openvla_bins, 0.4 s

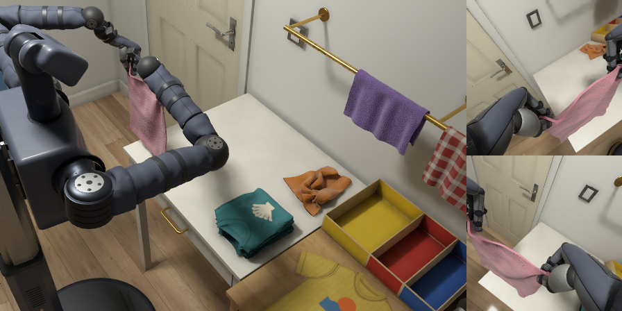R -223 -177 1591, -27 61 75, 69 -42 59, 0, tips 15 39 125, 18 52 126, 3 48 126, -13 47 121, -28 49 109. L -347 -290 1698, 2 87 49, -84 28 -46, 0, tips 16 -39 125, 25 -50 126, 4 -48 125, -12 -47 122, -28 -49 109. Base. Camera 2095, 6 -72 -69

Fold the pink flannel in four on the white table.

125 140 145 127 128 128 1 128 128 128 128 128 128 128 128 128 128 128 128 128 128 128 125 140 146 128 128 128 0 128 128 128 128 128 128 128 128 128 128 128 128 128 128 128 128 128 128
